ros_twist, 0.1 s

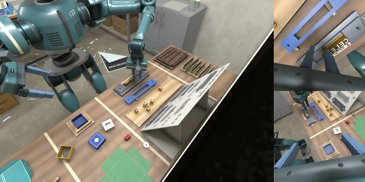R 364 -221 1139, 24 70 -67, 94 -33 0, 110. L 421 196 920, 0 0 -100, -83 -55 0, 26. Base. Camera 855 -267 1534, -44 47 -76, 73 69 0

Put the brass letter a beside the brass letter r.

right_twist: {linear: {x: 0.000, y: 0.000, z: 0.000}, angular: {x: 0.00, y: 0.00, z: 0.00}}
right_gripper: {position: 0.110}
left_twist: {linear: {x: 0.088, y: -0.033, z: -0.003}, angular: {x: 0.01, y: -0.01, z: 1.65}}
left_gripper: {position: 0.026}
cmd_vel: {linear: {x: 0.000, y: 0.000}, angular: {z: 0.00}}
